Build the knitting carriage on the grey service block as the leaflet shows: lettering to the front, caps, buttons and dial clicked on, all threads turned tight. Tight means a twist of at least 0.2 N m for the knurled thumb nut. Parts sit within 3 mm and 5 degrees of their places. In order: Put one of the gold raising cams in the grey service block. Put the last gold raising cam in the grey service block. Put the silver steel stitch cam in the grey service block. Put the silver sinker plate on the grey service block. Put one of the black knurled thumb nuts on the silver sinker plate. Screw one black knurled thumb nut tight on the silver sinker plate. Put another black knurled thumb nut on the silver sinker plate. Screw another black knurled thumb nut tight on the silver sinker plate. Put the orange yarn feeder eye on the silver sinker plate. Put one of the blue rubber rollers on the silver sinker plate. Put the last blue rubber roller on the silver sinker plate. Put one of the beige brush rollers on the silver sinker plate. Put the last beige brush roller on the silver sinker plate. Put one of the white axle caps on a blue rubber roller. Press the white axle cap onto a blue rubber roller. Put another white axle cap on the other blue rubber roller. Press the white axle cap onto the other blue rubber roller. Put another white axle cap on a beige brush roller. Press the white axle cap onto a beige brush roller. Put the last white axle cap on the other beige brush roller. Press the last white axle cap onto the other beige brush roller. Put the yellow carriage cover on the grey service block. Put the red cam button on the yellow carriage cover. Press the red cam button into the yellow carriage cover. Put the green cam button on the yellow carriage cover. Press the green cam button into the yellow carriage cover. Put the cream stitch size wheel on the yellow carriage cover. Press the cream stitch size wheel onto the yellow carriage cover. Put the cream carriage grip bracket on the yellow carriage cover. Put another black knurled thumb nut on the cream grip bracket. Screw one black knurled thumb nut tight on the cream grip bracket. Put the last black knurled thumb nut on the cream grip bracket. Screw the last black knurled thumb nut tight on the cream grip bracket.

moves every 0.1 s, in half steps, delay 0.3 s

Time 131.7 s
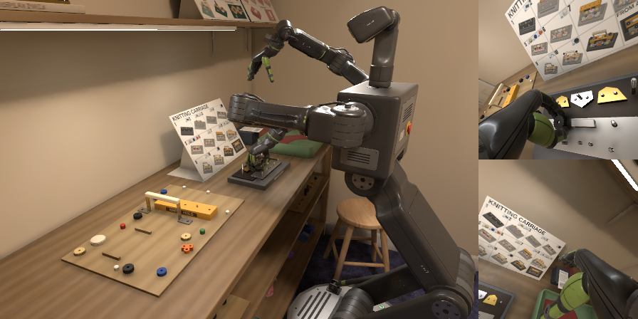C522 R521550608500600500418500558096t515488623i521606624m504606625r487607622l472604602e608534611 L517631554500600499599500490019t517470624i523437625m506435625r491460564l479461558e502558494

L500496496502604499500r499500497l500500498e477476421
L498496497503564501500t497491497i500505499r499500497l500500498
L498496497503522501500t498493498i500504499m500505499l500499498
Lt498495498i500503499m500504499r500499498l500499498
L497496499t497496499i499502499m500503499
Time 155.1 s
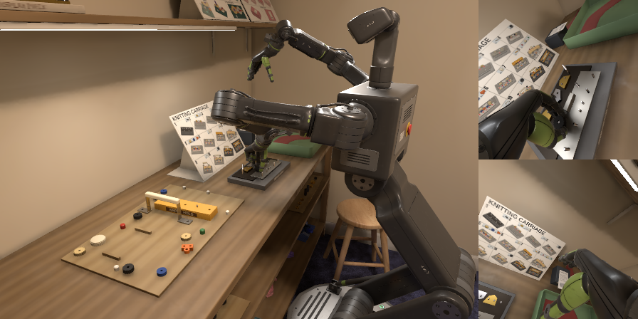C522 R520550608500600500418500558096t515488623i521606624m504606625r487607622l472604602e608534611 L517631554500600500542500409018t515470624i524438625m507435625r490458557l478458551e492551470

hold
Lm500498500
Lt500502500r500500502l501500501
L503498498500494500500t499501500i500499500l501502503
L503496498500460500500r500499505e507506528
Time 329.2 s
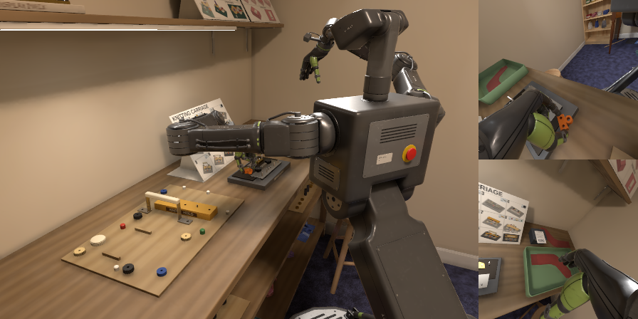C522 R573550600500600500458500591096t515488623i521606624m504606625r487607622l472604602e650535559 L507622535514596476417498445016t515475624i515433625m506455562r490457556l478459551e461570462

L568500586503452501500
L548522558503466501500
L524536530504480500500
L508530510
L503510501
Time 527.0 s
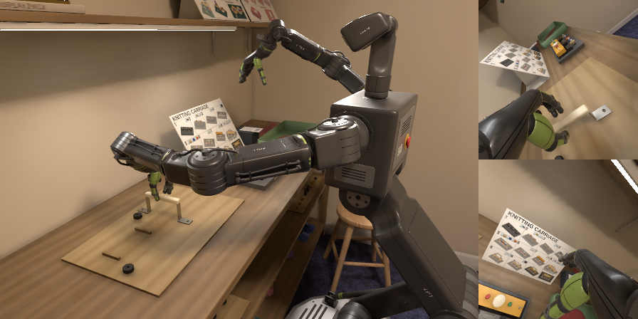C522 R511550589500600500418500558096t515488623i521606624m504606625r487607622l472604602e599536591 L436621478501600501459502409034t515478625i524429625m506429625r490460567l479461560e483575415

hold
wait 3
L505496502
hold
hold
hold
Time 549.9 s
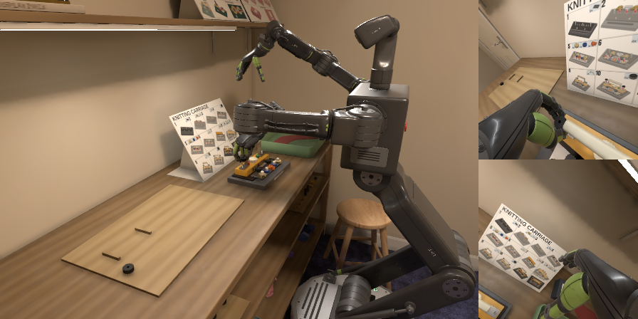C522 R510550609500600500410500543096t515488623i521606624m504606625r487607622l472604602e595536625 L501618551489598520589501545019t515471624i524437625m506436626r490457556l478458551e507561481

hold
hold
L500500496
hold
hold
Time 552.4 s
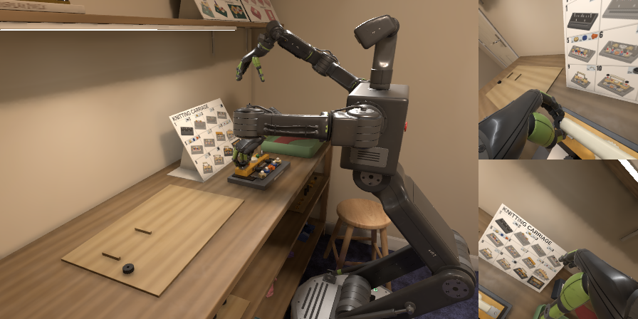C522 R510550609500600500410500543096t515488623i521606624m504606625r487607622l472604602e595536625 L500624550489598520589501545019t515471624i524438625m506436626r490457556l478458551e507565480

L498498497498584497500e488478422
L497498495499600498500
L498498497502600499500
L498498497503600501500e504492408
L498498497503598501500
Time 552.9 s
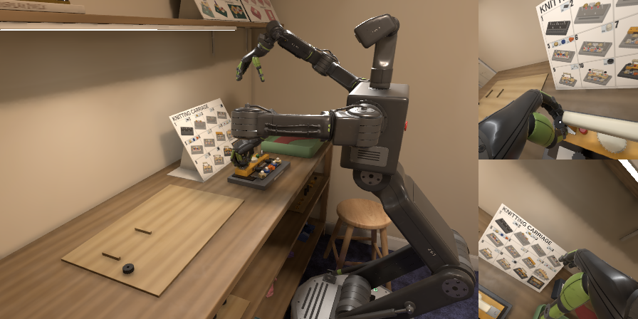C522 R510549609500600500410500543096t515488623i521606624m504606625r487607622l472604602e595536626 L500624550499598520600500507019t515471625i524437625m506436625r490457556l478458551e505563472

L498498497502586499500e508480452
L498498497500574500500
L498498497503562501500
L499498498503538501500
L498496497
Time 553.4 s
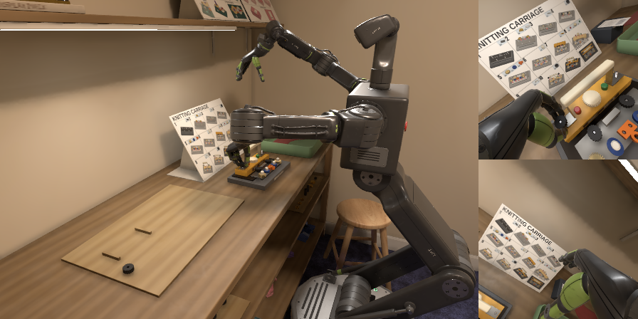C522 R509550609500600500410500543096t515488623i521606624m504606625r487607622l472604602e595536626 L500624550516598513566499424019t516470625i524437625m506436625r490457556l478458551e506557450

L498496497500502500500
hold
L499498498500500500500
hold
Lt499488497i498507498m500506498
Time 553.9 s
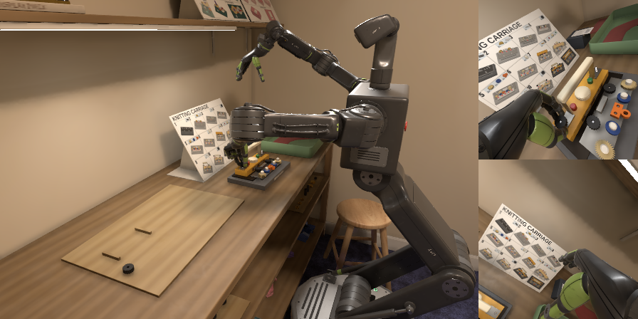C522 R510550609500600500410500543096t515488623i521606624m504606625r487607622l472604602e595536626 L500624550518598511551500414019t516470625i524437625m506436625r490457556l478458551e506557449

Lt499495499i499503499m500502499
Lt500501500i500499500m500499500
Lt500503500i501497500m500497500
Lt500504500i500495500m500495500
L501498497i500496500
Lt500503500i500498500r500501501l500501501
Lt499501500r500501502l501502504
L503498498500498500500r500502506l500501503
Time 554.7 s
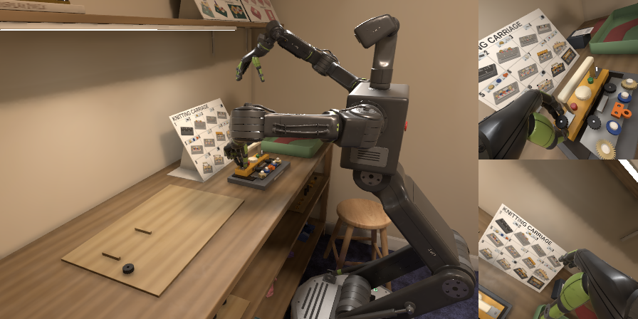C522 R509550609500600500410500543096t515488623i521606624m504606625r487607622l472604602e595536626 L500624550518598511551500414027t516474625i524432625m506432626r490457556l478458551e506557449

L505498497499474498500r500501504l501502505
L506498499499448498500r500502506l500501503
L507498501500434500500r500501505l500500503
L505498502498418501500l500500502
L505498502498406501500e492510568
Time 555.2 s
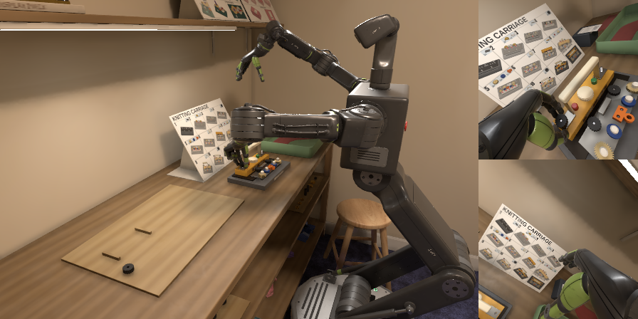C522 R509550609500600500410500543096t515488623i521606624m504606625r487607622l472604602e595536626 L500624549517598512562499422030t515476625i524431625m506430626r490459561l478460555e506557449

L505498502499400503500r500500501l500500501
L504498500499400503500l500500501e500510598
L504498500498400501500
L504500500497406499500e511514594
L504500500497442499500
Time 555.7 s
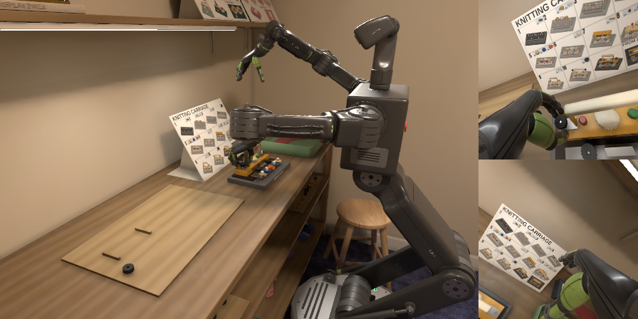C522 R509550609500600500410500543096t515488623i521606624m504606625r487607622l472604602e595536625 L500624550501598521600500493030t515476625i524431625m506430626r490460566l478460558e505560463

L504498500498478501500l501501501
hold
hold
Lt500495500i499504501m500505500
hold
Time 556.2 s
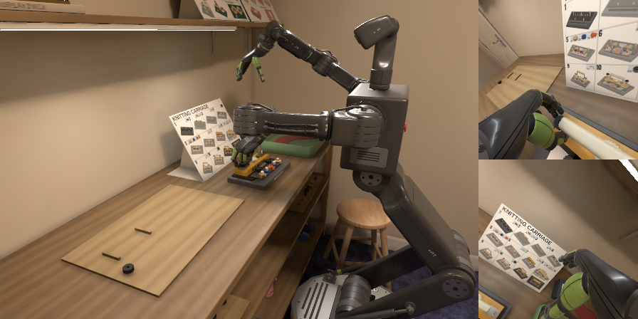C522 R510550609500600500410500543096t515488623i521606624m504606625r487607622l472604602e595536625 L501624550490598518589501545030t515476625i524431625m506430626r490460566l479461560e507563481

Lt500497499i499500500m500501499
Lt500491498i500503499m500504499r500500499l500500499
L501498497502506499500t500498499i500501499m500502499r500500501l500499500
L498498497502542499500t500496499i500504499r499500500
L498498497500580500500t501490497i499506499m500505498r500500498l500500498
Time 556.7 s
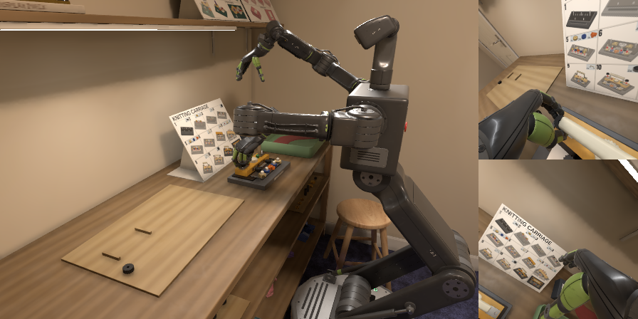C522 R510550609500600500410500543096t515488623i521606624m504606625r487607622l472604602e595536625 L501624550490598518589501545024t515472625i523434626m506433625r490460566l479461560e507563481

L499496494500598500500t501482495i499509498m500508497r500500497l500500497e492482404
L500496496502600499500r500500497l501500497
L498496497502600499500t499484495r500500497l501499497e503490407
L498496497503598501500t499487496i499506498m500506498r500500497
L499496498503586501500t498490497i499505498m500505498r500500497l500500498e507480450
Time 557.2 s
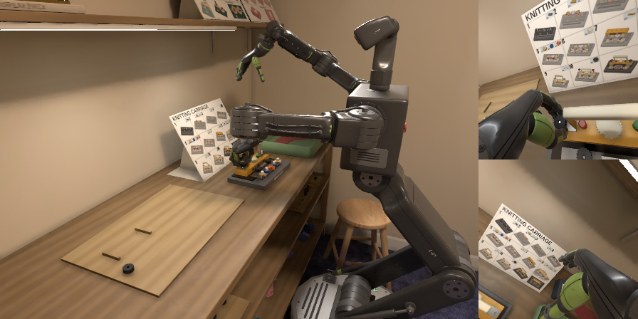C522 R509550609500600500410500543096t515488623i521606624m504606625r487607622l472604602e595536625 L501624550503598520599500488019t517470624i524437625m506435625r490460564l479461557e505561467

L499496498502572499500t498492498i499504499m500504499r500500497l500500498
L497496499502562499500t498494498i499503499m500504499l500500498
L497496499503540501500r500499497l500499498
Ll500499498
L499496498
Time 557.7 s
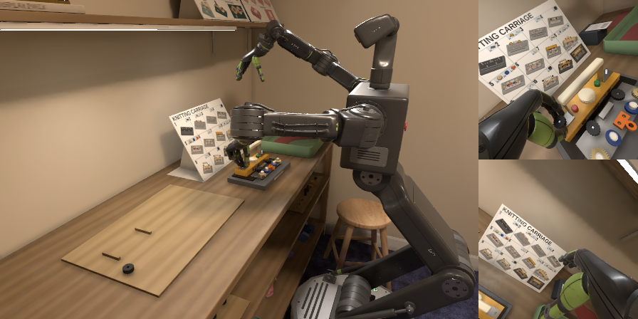C522 R509550609500600500410500543096t515488623i521606624m504606625r487607622l472604602e595536626 L501624550517598512561499421020t516470624i524436625m506434625r490460559l479460554e506557451

Lt498491498i500505499m500505498r500499499l500499499
Lt499492498i500504499m500504498
Lt499497500i500501500m500501500
Lt500501500i499499500m500499500r500501500l500501501
Lt500503500i499496500m500497500
Lm500496500
Lm500497500
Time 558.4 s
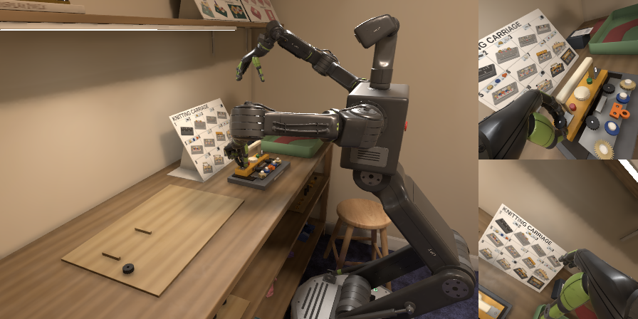C522 R509550609500600500410500543096t515488623i521606624m504606625r487607622l472604602e595536626 L501624550518598511551500414021t516471624i524436625m506434625r490459557l478458551e506556450

Lt500501500r500500502l501500501
Lt499501500i501499500r500500504l501501504
L503498498500498500500t499502500r500501504
L505500497498474501500r500500505l500501502
L505500497498448501500i500499500r500500504l500500502
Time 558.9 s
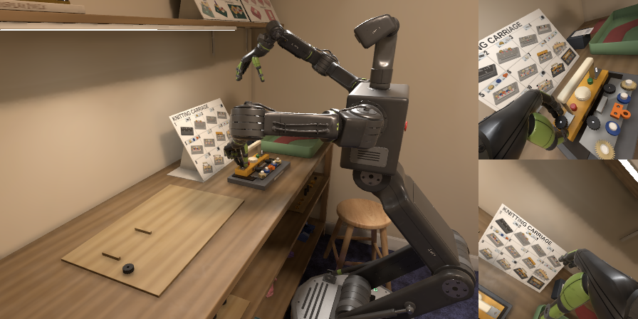C522 R509550609500600500410500543096t515488623i521606624m504606625r487607622l472604602e595536626 L500624550518598511551500414027t516474624i523432625m506431625r490460558l478459553e506556450

L504498500500434500500l500500503
L504498500500418500500r500500502
L504498500500406500500r500500502e493512566
L504498500500402500500l500500501
L504498500498400501500e500510598
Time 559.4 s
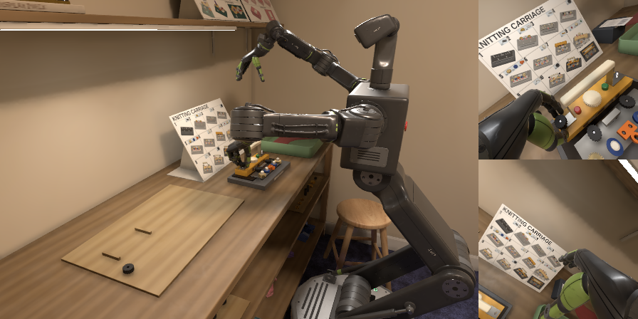C522 R509550609500600500410500543096t515488623i521606624m504606625r487607622l472604602e595536626 L500624549512598516581499442030t515476624i524431625m506431625r491460564l478460558e506557452

L504500500498400501500
L504498503498408501500e512512596
L504500500497442499500
L503498498497478499500
L503498496
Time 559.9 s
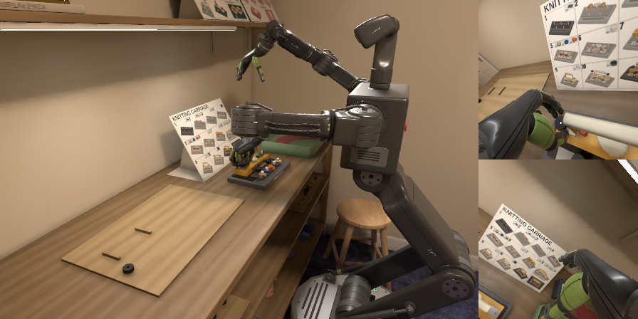C522 R509550609500600500410500543096t515488623i521606624m504606625r487607622l472604602e595536625 L500624550494598521596500528030t515476624i524431625m506431625r491460566l478460559e505561473

hold
L501500497500500500500
hold
Lt500495500i500504500m500505500
hold
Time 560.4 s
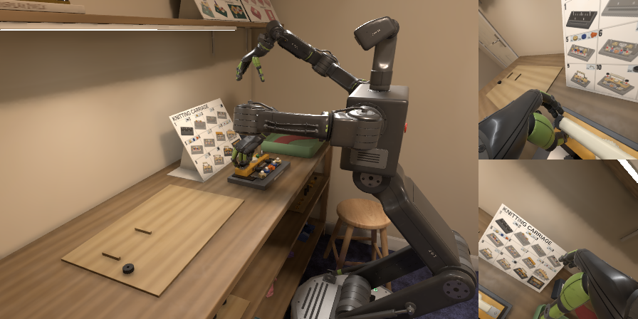C522 R510550609500600500410500543096t515488623i521606624m504606625r487607622l472604602e595537625 L501624550491598518589500545030t515476624i524431625m506431625r491460566l478460559e507562481

Li500504500
Lt500492498i499503499m500503499r500500499
Lt501483495i499506498m500507497r500500497l501500498
Lt501485495m500506497
L500496496500522500500t501486496i500506499m500507498r500500497l501500497
L498496497500562500500t501487497r500500497
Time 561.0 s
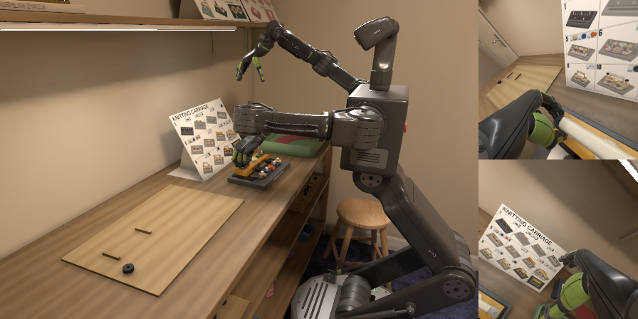C522 R510550609500600500410500543096t515488623i521606624m504606625r487607622l472604602e595537625 L501624550491598519589500545022t515472624i524435625m506435625r491460566l478460559e507562481

L498496497502590499500l500500498e490484412
L498496497502598499500t501485495m500507497r499500497l500500498
L498496497502600499500t501486496m500506498l500500498e499490404
L499498498502600499500t500490497i499503499m500504498r500500497l500499498
L500498500503592501500t499493498i499502499m500503499l500499498e507488434
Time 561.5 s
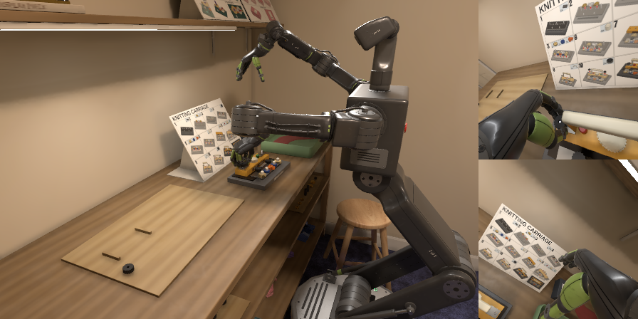C522 R510550609500600500410500543096t515488623i521606624m504606625r487607622l472604602e595537625 L500624550499598520600500507019t516471624i524437625m506436625r491460561l479460556e505560470

L502496499503578501500t498495498m500502499r500499498l500499498e507478464
L500496500502568499500
L498496501502552499500t499492498i499505499m499505498r500498499l500499499
L500496500503526501500t500487497i499507498m499508497
Lt501483495i499508498m499509497
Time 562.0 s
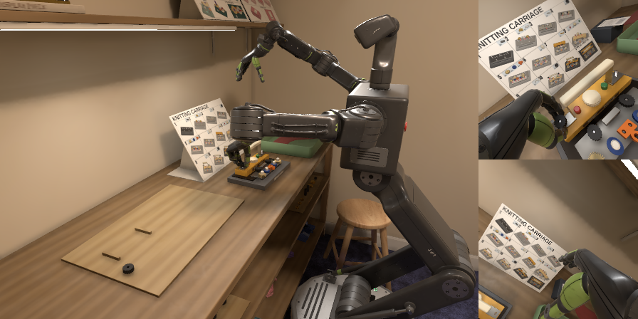C522 R509550609501600500410500543096t515488623i521606624m504606625r487607622l472604602e595536626 L500624550515598514570499429020t516470624i524435625m507435625r490460558l478459553e506556451

Lt500489497i499505499m500505498r499499499l500500499
Lt499491498i499504499m500504499r499499499
Lt500495499i500502499m500502499
Lt500499500i500501500m500501500r501500501l500500501
Lt500502500i500498500m500498500r501501501
Lt500503500i500497500m500497500
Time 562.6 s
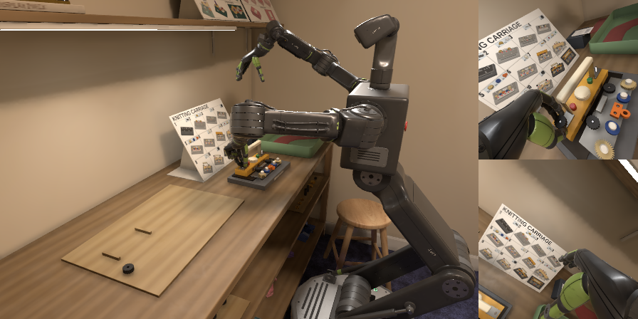C522 R509550609500600500410500543096t515488623i521606624m504606625r487607622l472604602e595536626 L500624550517598511552500414021t516471624i524435625m506435625r490458556l478458551e506555450

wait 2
Lt500501500i500499500m500499500r500501502l500500501
L502498499t499502500i500499500m500499500r499501504l501502505
L503498498500488500500l501501503
L505500497499462498500i500499500m501499500r500500506
L505500497499440498500l501502503
L504498500500426500500r500500504
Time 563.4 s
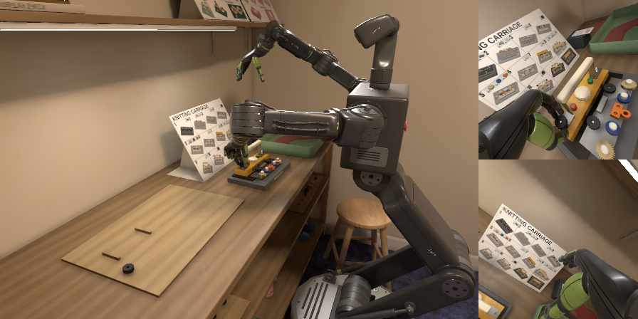C522 R509550609500600500410500543096t515488623i521606624m504606625r487607622l472604602e595536626 L500624550517598511552500414027t516474624i524432625m506432625r491459559l478459553e506555450

L504498500498412501500
L504498500498402501500l500500501e494508579
L504498500499400503500r500500501l500499501
L503498501499400503500e504510601
L503500501498400501500
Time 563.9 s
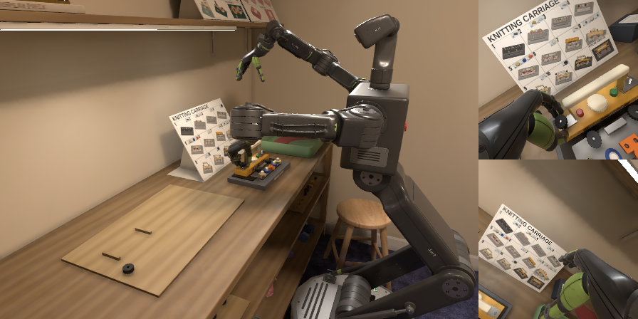C522 R509550609500600500410500543096t515488623i521606624m504606625r487607622l472604602e595536626 L500624549510598518590499456029t515476624i524431625m507431625r490460565l479462558e505558456

L504498500497422499500
L506498499497462499500
hold
hold
L501498497500500500500
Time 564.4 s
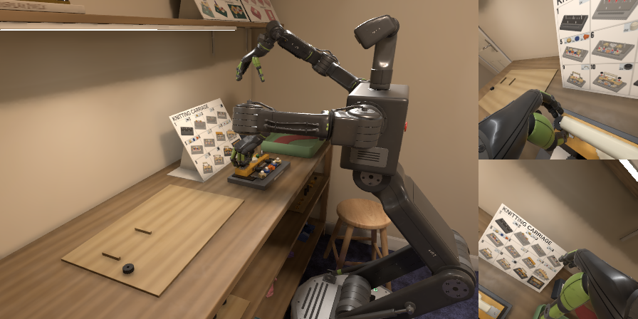C522 R510550609500600500410500543096t515488623i521606624m504606625r487607622l472604602e595536625 L500624550491598519591500541029t515476624i524431625m507431625r490460566l479461559e507562480

hold
Lt500495500i500504500m500505500
L501500497
hold
Lt500494499m500502499r500500499
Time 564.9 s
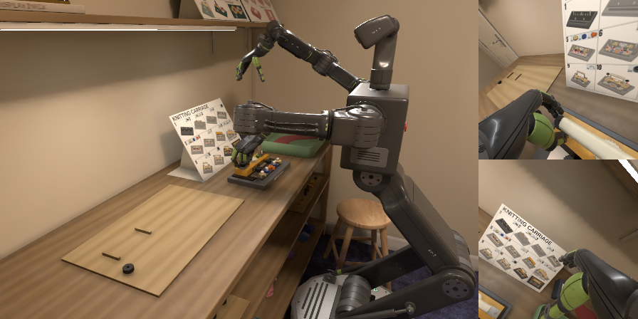C522 R510550609500600500410500543096t515488623i521606624m504606625r487607622l472604602e595536625 L501624550490598518589500545029t515476624i524431625m507431625r490460566l479461559e507562481

L501498497t501483495i499506498m499507497r500500497l500500498
Lt502475491i498510497m499511495
L501498497500522500500t502479492i499508497m499510496r500500497l501500497e496490481
L498498497502562499500t501480494i499508498r500500497
L497496495502590499500t501482494m500509497r500500497l501499498e490478412
L497496495502600499500r500500497l500500498
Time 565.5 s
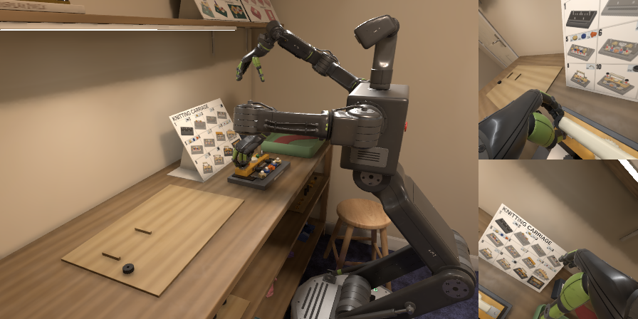C522 R510550609500600500410500543096t515488623i521606624m504606625r487607622l472604602e595536625 L501624550491598518589500545019t515470624i523436624m506435625r490460564l479461558e507562481

L498498497502600499500t500484495i499506498m500507498r500500497l500500498
L499498498503600501500t500486496i499505499m500506498l500500498e505490415
L499498498503592501500t499488497i499504499r500499497l500499498
L499496498502578499500t499490497m500505498l500499498e507476464
L500496500502566499500t499491498m500505499
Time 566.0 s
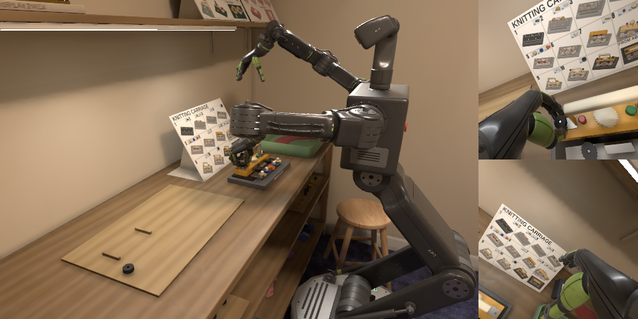C522 R509550609500600500410500543096t515488623i521606624m504606625r487607622l472604602e595536625 L500624550507598519596499470019t516470624i524436625m506436625r490460560l479461554e505558460

L500496500503554501500t499492498i500504499r499499499l500499499
L500496500503528501500m500505499l500499499
Lt499492498i500503499r499499499
Lt498493498m500504498r500499499
Lt498494498i499502499
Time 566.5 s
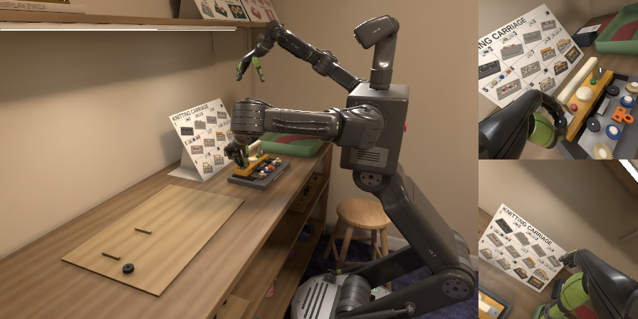C522 R509550609500600500410500543096t515488623i521606624m504606625r487607622l472604602e595536625 L500624550518598511554500416020t516470624i523436625m506435625r490459557l479459552e506554451

Lt499496499i500501500m500502499
Lt500499500i500501500m500501500
Lt500501500i500498500m500498500r500501500
Lt500503500i500496500m500496500
Lt500503500
Li500499500
Lt500502500i500499500r500500503l500501501
Lr500501503l500502505
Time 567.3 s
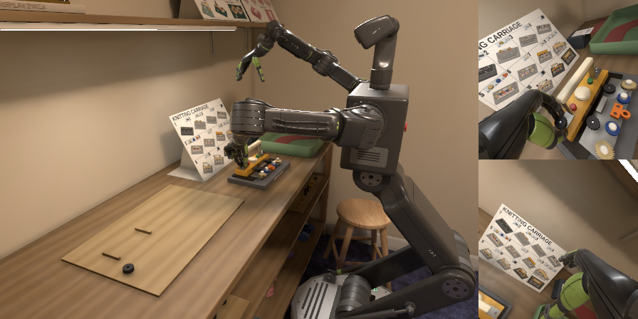C522 R509550609500600500410500543096t515488623i521606624m504606625r487607622l472604602e595536625 L500624550518598511552500414024t515473624i524434625m506433625r490458556l478459551e506554451

L503500498500492500500r500501507l500501504
L505500497498466501500l500501503
L505500497497444499500l500500502
L503498498500430500500r500500502
L503498498500416500500r500500502l501500502
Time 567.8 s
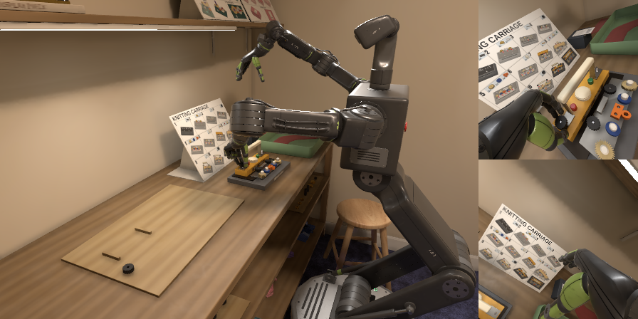C522 R509550609500600500410500543096t515488623i521606624m504606625r487607622l472604602e595536625 L500624550518598511554500416029t515475624i524431625m506431625r490460560l478460555e506554451

L504496500500404500500r500500502
L504498500498400501500l501500502e497506593
L505500502498398501500r500500501l500500502
L504498503498400501500
L504498500498416501500e513516589
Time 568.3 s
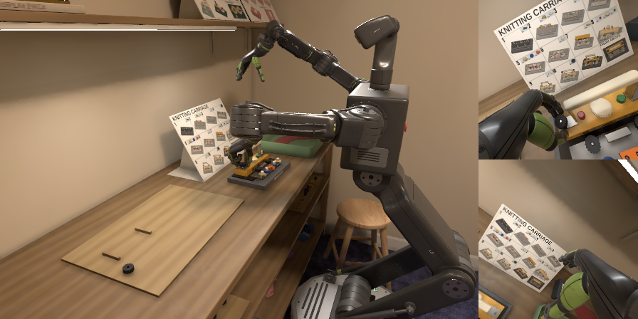C522 R509550609500600500410500543096t515488623i521606624m504606625r487607622l472604602e595536625 L500624549507598520595499470029t515476624i524431625m506431625r490460565l479460557e505557459

L503498498498454501500
hold
L503500496
hold
hold
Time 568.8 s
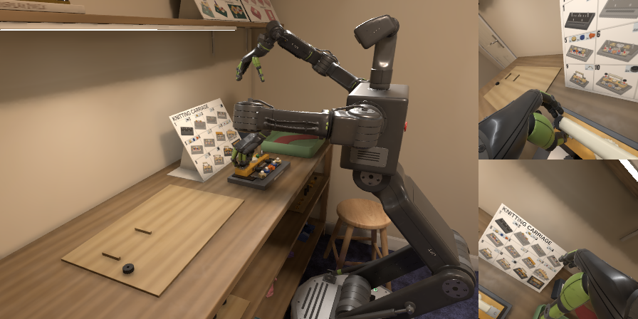C522 R510550609500600500410500543096t515488623i521606624m504606625r487607622l472604602e595536625 L500624550490598519590500544029t515476624i524431625m506431625r490460566l478460559e507560481

Lt500496500i500502500m500503500
Lt500495500i500504500m500505500
hold
Li499500500m500501500
L501498497500498500500t501489497i499503499m500504498r500500498l501500499
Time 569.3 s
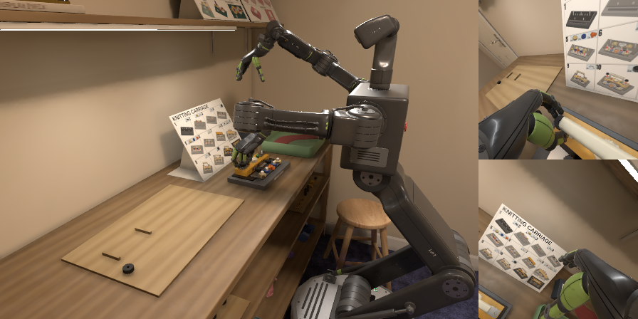C522 R510550609500600500410500543096t515488623i521606624m504606625r487607622l472604602e595536625 L501624550491598519590500545027t515474624i524432625m506432625r490460566l478460559e507560481

Lt502480493i499507498m500508496r500500497l501500497
L499498498500502500500t502478493i499509498m500509496
L498498497500534500500i499509498m500510496r500500497
L497496495500574500500r500500497l500500498e489480426
L497496495502594499500t501482494i499507498m500509497l500500498
L498496497502600499500t500484495i499506498m500507498r500500497l500500498
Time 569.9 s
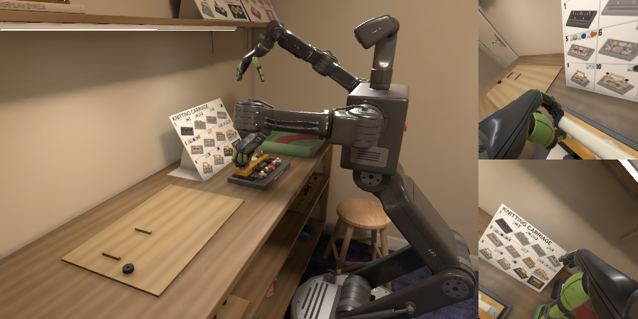C522 R510550609500600500410500543096t515488623i521606624m504606625r487607622l472604602e595536625 L501624550491598519591500542019t516470624i523436625m506435624r490460563l479460557e507560479

L499496498502602499500t499486496i499505499m500506498r500500497l500499498e500492406
L499498498503600501500t499487496i500504499l500499498
L500498500503588501500t499489497m499506498r500499498l500499498e507482448
L500496500503574501500t499490497i500504499m499505498l500499498
L500496500502564499500i499503499r500499499e505478488
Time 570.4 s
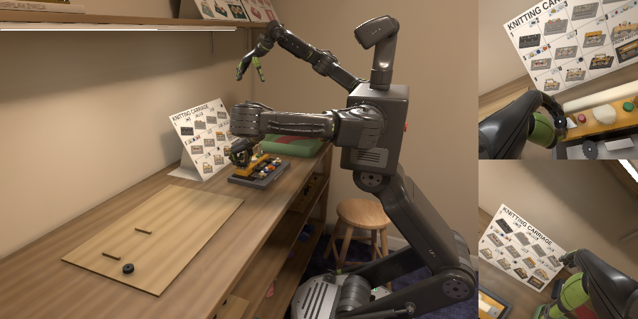C522 R509550609500600500410500543096t515488623i521606624m504606625r487607622l472604602e595536626 L500624550508598519594499465020t516470624i523436625m507435625r490460559l479460554e505557459

L500496500503546501500t499491498m500505499r499499499
L500496500
Lt500489497i500505499m500506498r499499499
L500496500500500500500r500499499
Lt499489497i500504499m500505498
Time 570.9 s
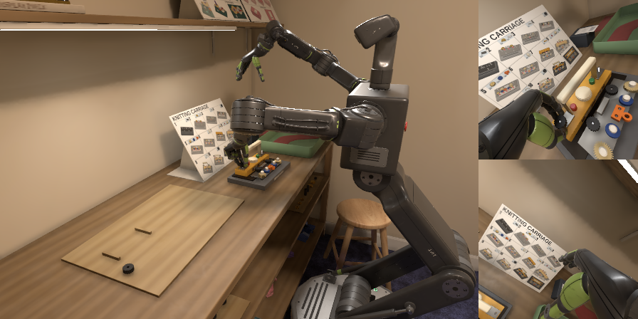C522 R509550609500600500410500543096t515488623i521606624m504606625r487607622l472604602e595536626 L501624550518598511553500415020t516470624i523435625m506435625r490459557l478459551e506553451

Lt499491498i499503499m500504499
Lt500496499i500501500m500502500
Lt501500500i500499500m500499500
Lt500502500i500498500m500498500
Lt500503500i500496500m500496500
Lm500497500
Li500499500
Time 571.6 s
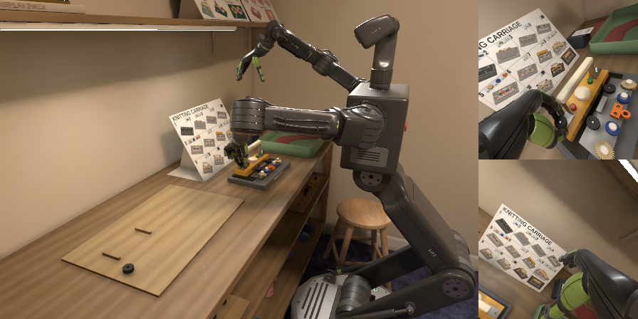C522 R509550609500600500410500543096t515488623i521606624m504606625r487607622l472604602e595536626 L500624550518598511552500414022t516472625i524435625m506434625r490458556l478459551e506553451

Lt500501500r500501502l500501501
Lt499501500i500499500r500503503l501503503
L505500497500484500500i500499500r500501506l501502505
L504500495499458498500r500501504
L505498497499440498500r500500503l500500503
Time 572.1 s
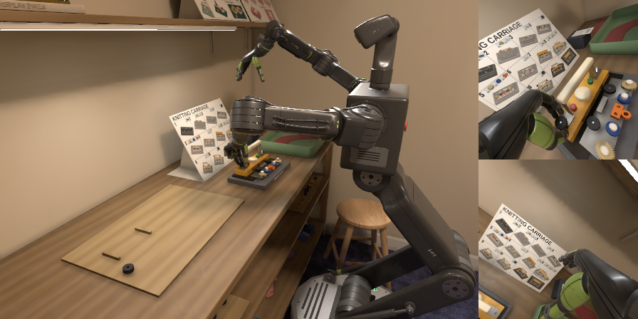C522 R509550609500600500410500543096t515488623i521606624m504606625r487607622l472604602e595536626 L500624550518598511552500414028t516475625i524432625m506431625r490459557l478459552e506553451

L503498498498426501500r500500502
L504498500498410501500r500500502l500500502
L504498500501402502500r500500502e495510576
L505500502501400502500r500500502l500500502
L505500502498400501500r500500502e505510603
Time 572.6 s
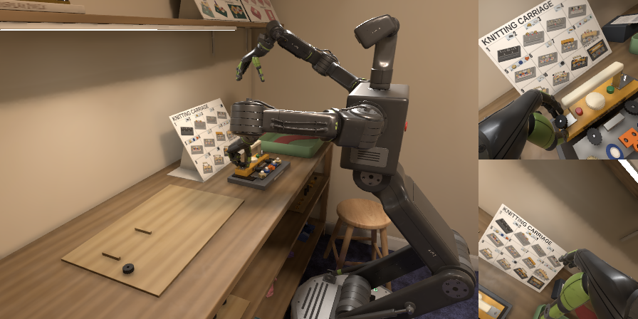C522 R509550609500600500410500543096t515488623i521606624m504606625r487607622l472604602e595536626 L500624549511598517587499450029t515475625i524431625m506431625r490460563l479461557e506555454

L504500500497400499500
L504498500497424499500
L506498499497468499500
L503500496
hold
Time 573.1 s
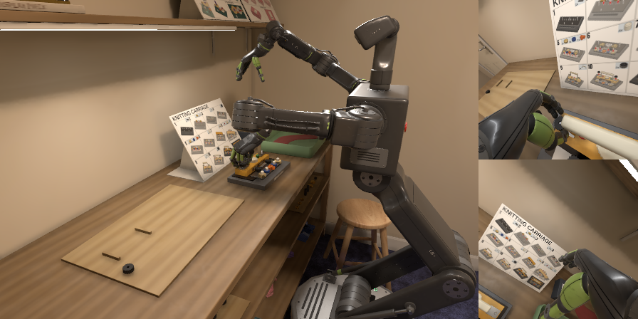C522 R510550609500600500410500543096t515488623i521606624m504606625r487607622l472604602e595536625 L500624550492598520593500538029t515475625i524431625m506431625r490460566l478461559e506558477

L501498497500500500500
hold
L502498499t500495500i500504500m500505500
hold
L501498497i500504500
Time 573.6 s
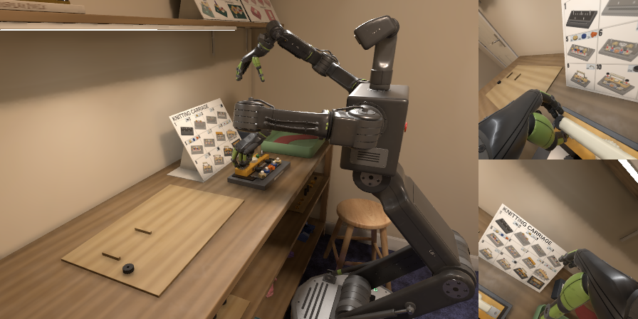C522 R509550609500600500410500543096t515488623i521606624m504606625r487607622l472604602e595536625 L501624550491598519589500545029t515475625i524431625m506431625r490460566l478461559e507560481

Lt500491498m500503499r500500499
Lt501485495i499505498m500505497r500500497l501500497
Lt501485495m500506497
L499498498500508500500t501486496i499506498m500507497r500500497
L498498497500544500500t501486496r500500497l501499498e493484458
L497496495502582499500t501482495i499507499m500509497l501499498
